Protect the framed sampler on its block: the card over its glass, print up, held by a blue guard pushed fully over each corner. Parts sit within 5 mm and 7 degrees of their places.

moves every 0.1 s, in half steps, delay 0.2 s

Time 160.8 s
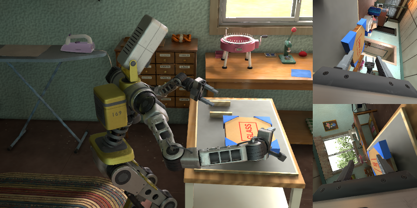C526 R613695567553525581486597479066e513693533 L569695661576525440520403484066e488723738

done
